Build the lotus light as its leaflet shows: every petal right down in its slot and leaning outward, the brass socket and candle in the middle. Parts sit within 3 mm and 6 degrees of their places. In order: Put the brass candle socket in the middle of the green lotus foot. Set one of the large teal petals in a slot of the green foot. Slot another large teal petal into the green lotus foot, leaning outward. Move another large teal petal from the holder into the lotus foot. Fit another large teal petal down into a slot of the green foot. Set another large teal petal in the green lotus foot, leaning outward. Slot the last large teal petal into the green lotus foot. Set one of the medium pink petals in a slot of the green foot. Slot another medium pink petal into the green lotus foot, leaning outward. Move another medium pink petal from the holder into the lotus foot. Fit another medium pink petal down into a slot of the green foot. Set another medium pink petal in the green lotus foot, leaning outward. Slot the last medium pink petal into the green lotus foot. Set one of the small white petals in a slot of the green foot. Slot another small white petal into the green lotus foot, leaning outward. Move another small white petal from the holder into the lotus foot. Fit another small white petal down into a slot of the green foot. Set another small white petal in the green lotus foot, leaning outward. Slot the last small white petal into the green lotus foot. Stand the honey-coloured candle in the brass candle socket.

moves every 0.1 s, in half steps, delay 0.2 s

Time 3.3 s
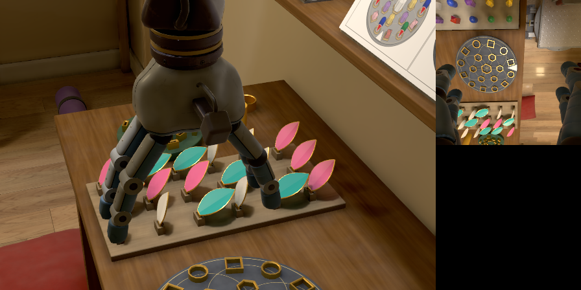C532 R495595379499600500406499466126t518426647i518574647m482574647r482426647e413485386

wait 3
Re496508502
R500498500e492514505
R500498500e490518505
Re490518505
Re489522507
Re487526507
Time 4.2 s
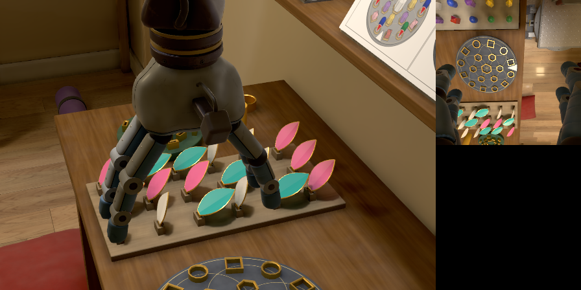C532 R495595379499600500406499466126t518426647i518574647m482574647r482426647e412488386

Re487530509
R500498500e487532509
Re487534509
Re487536507
Re487538507
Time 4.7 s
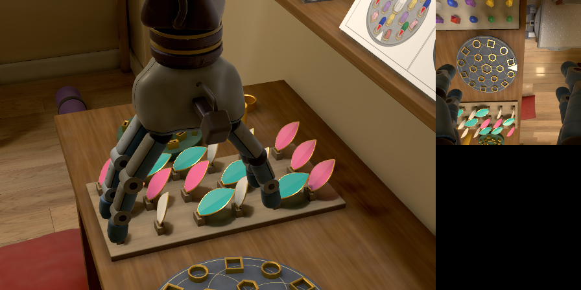C532 R495595379499600500406499466126t518426647i518574647m482574647r482426647e408495388

Re487538507
Re489538507
Re489538507
R498500500e491540507
Re490540505
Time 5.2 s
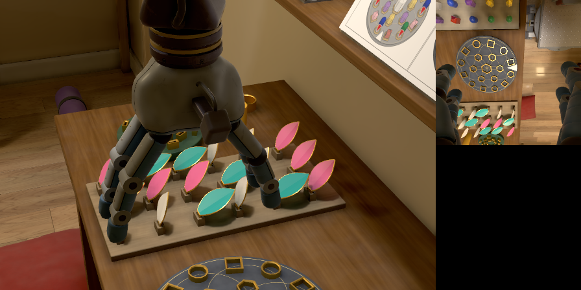C532 R495595379499600500406499466126t518426647i518574647m482574647r482426647e405505390

Re492540505
Re494540505
Re494540505
Re494540503
Re496540502
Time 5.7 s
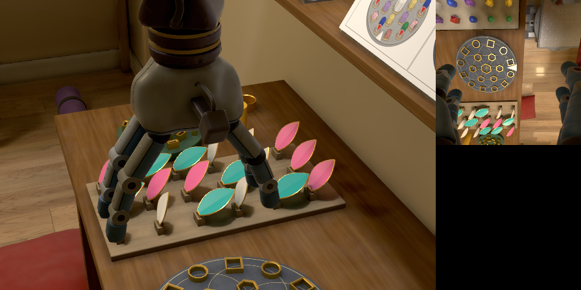C532 R495595379499600500406499466126t518426647i518574647m482574647r482426647e402515392

Re496540502
Re498540500
R500502500e498538500
Re500530500
Re500522500
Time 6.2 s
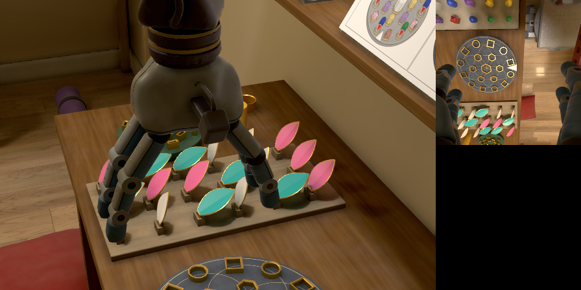C532 R495595379499600500406499466126t518426647i518574647m482574647r482426647e401526392

hold
Re500512500
R500502500
hold
hold
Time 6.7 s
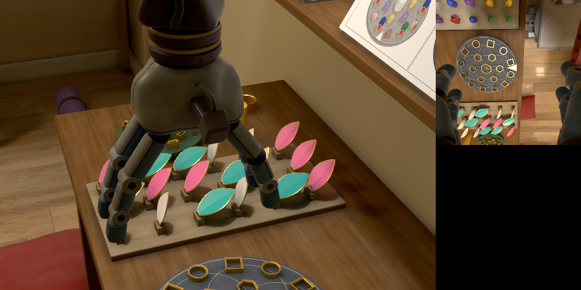C532 R495595379499600500406499466126t518426647i518574647m482574647r482426647e401531392

hold
R501502510500494500500t500502500i500499500m500499500r500501500
R500504522500486498500t500505500i500495500m500495500r500505500
R500508542502472498500t500508500i500492500m500492500r500508500
R501510560502458496500t500510500i500490500m500490500r500510500
R501514582501444494500t500510500i500490500m500490500r500510500
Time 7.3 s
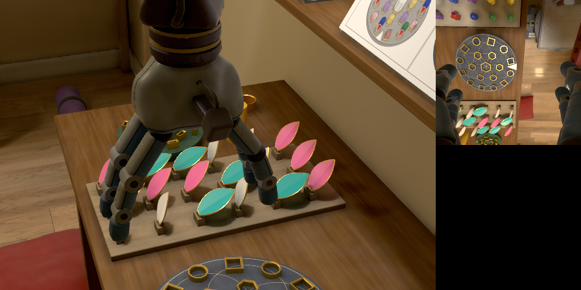C532 R495595381500600500408500461126t518429647i518572647m482572647r482428647e401531393

R501516598501434492500t500508500i500489500m500489500r500511500
R502518608501428492500t500506500i500489500m500489500r500511500
R502518612501424492500t500505500i500489500m500489500r500511500
R502520612499424490500t500505500i500489500m500489500r500511500
R502520612499424490500t500507500i500489500m500489500r500511500
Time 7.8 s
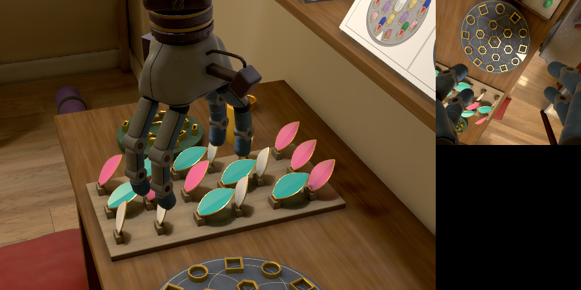C532 R495599403504600503440505420097t518443647i518555647m482555647r482445647e397530398

R502520612499424488500t500508500i500489500m500489500r500511500
R504520612497426488500t500509500i500496500m500496500r500504500
R504520610495426486500t500508500i500496500m500496500r500504500
R504522610495426486500t500508500i500497500m500497500r500503500
R502522610493426487500t500500499i500493499m500493499r500507499
